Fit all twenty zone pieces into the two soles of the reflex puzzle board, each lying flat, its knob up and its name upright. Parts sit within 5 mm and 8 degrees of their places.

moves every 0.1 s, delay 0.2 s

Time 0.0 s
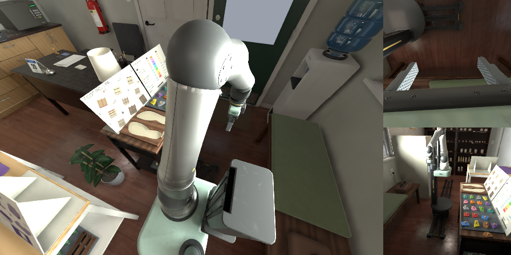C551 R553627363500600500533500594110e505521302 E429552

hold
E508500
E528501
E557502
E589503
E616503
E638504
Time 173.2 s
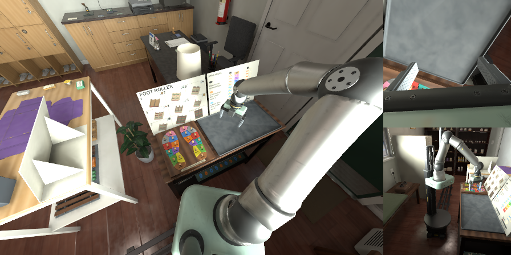C554 R559647371500600500580500440110e577535300 E510554

hold
hold
hold
hold
hold
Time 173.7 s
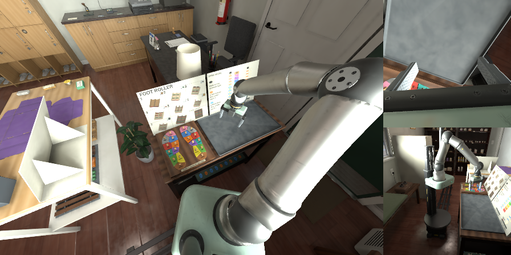C554 R559647371500600500581500441110e577535300 E510554

hold
hold
hold
hold
hold
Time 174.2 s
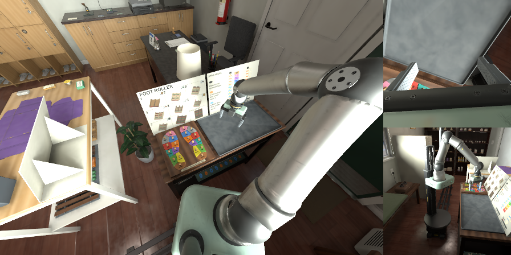C554 R559647371500600500581500441110e577535300 E510554

done
